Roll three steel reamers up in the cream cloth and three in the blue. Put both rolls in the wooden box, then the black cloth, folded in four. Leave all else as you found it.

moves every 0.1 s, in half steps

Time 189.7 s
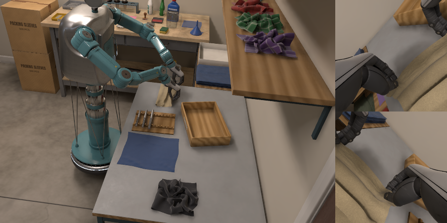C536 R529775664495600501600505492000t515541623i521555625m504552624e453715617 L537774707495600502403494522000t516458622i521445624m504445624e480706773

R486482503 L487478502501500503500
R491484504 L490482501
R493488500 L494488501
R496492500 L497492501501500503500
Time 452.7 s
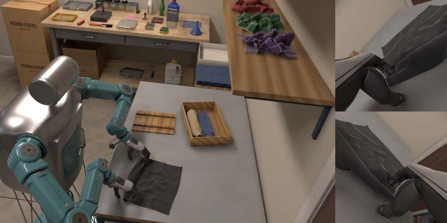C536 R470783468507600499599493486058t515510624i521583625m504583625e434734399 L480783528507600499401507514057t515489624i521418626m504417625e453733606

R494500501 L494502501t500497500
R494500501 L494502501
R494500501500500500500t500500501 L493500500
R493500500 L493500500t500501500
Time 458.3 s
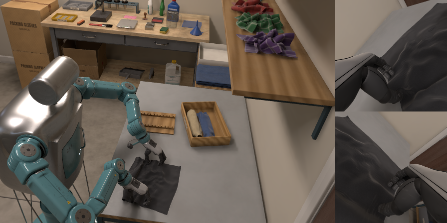C536 R485784465500600499597500474047t515513625i521573626m504575625e437733402 L501784525500600500403500526044t515484624i521426625m504425625e459728602

Rt501505500i500493500m500495500 Lt500496500i500504500m500505500
Rt501505500i500493500m500495500 Lt500496500i500504500m500505500
Rt500505500i500493500m500495500 Lt500496500i500504500m500505500
Rt500506500i500493500m500495500 Lt500496500i500504500m500504500
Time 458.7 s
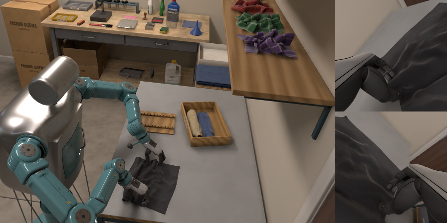C536 R485784465500600499597499474035t515517625i521565626m504569625e437733402 L501784525500600500403500526035t515481624i521431625m504431625e459728602

Rt500506499i500493499m500495500 Lt500495500i500504500m500504500
Rt500506500i500493499m500495500 Lt500495500i500504500m500504500
Rt500506500i500493500m500495500 Lt500495500i500504500m500504500
Rt500505500i500495500m500495500 L502504501t500495500i500504500m500504500
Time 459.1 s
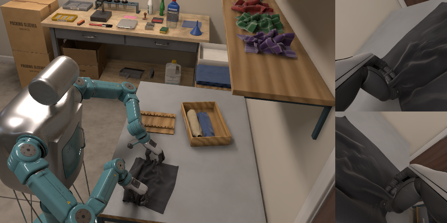C536 R485784465500600500597500474022t515522625i521557626m504562625e437733402 L501784525500600500403500526025t515476624i521436625m504436625e459728602

Rt500506500i500494500m500495500 Lt500495500i500504500m500504500
Rt500506500i500494499m500495500 Lt500495500i500504500m500504500
Rt500506500i500494499m500495500 Lt500495500i500504500m500504500
Rt500507500i500495499m500495500 Lt500495500i500504500m500505500
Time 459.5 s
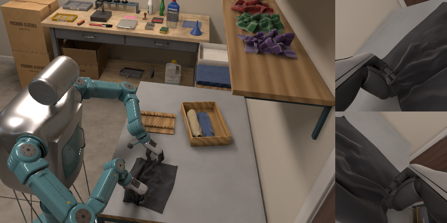C536 R485784465500600500597500474009t515528625i521550625m504556625e437733402 L501784525500600500403500526016t515471625i521441625m505441625e459728602

Rt500507500m500495500 Lt500494500i500504500m500505500
Rt500507500m500495500 Lt500494500i500504500m500505500
Rt500507500m500495500 Lt500494500i500504500m500505500
Rt500504499m500497500 Lt500494500i500505500m500505500
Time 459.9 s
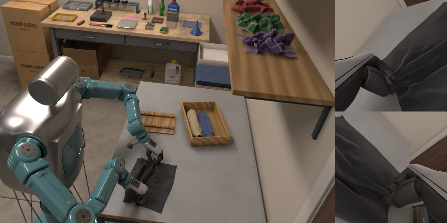C536 R485784465500600500597500474001t515533625i522549625m504550626e437733402 L501784525500600500403500526005t515466625i521445625m504446626e459728602

Rt501511497i499493498m501497499 Lt500493500i500505500m500505500
Rt502518494i498489495m501495497 Lt500493499i500505499m500506499
Rt502523492i498486494m501494496 Lt500494499m500502499
Lt501487496i500507498m500504498
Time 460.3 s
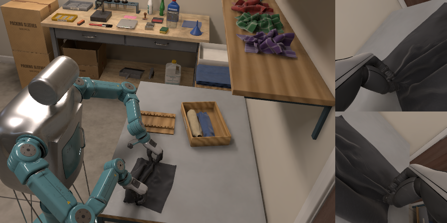C536 R485784465500600500597500474000t514535625i520549625m504549625e437733402 L501784525500600500403500526001t515465626i521448626m504449626e459728602

Rt503522492 Lt502480493i499511496m500506497
Lt502475491i499514494m500508496
hold
hold
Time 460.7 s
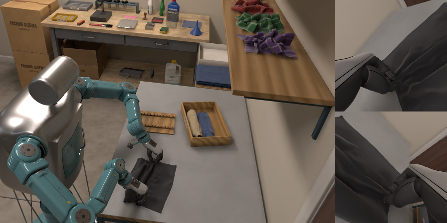C536 R485784465500600500597499474000t513534625i517549625m505549625e437733402 L501784525500600500403500526000t515464626i523450626m503450626e459728602

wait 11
R498504499
hold
L499504502
hold
hold
Lt502476491
hold
hold
hold
hold
hold
R501498498 L500500500
R501492498 L502494501
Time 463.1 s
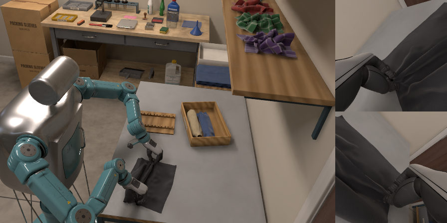C536 R485784465500600499597500474000t513534625i517549625m505549625e437732402 L501784525500600500403500526000t515464626i524450625m503450626e459728602

R501484498 L502484501
R500476500e506484494 L502476501i496512495
R500472500502500501500e508480495 L500472500
R503470499 L500470500
